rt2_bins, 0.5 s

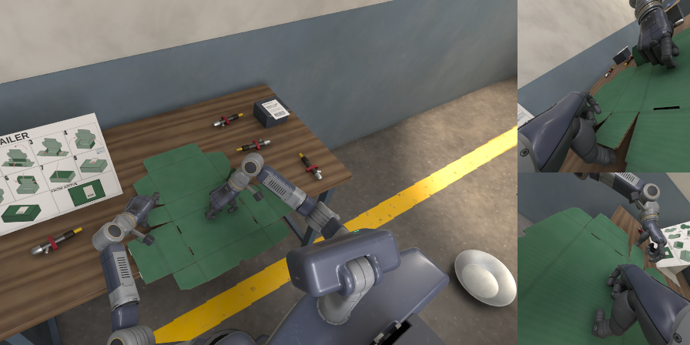R 549 -80 2, -1 1 -100, 15 99 1, 29, tips 16 16 107, 16 78 107, 6 43 74, -10 40 66, -22 39 60. L 680 114 24, 26 -39 -88, -50 73 -47, 30, tips 16 -16 107, 16 -78 107, 6 -43 74, -10 -40 66, -22 -39 60. Base. Camera -49 333 1085, 48 -45 -75, -60 -79 9

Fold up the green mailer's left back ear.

0 129 128 119 127 127 129 177 128 128 128 129 128 128 128 128 128 128 128 128 128 128 128 119 81 158 148 140 85 176 128 128 128 128 128 128 128 128 128 128 128 128 128 128 128 128 128 128
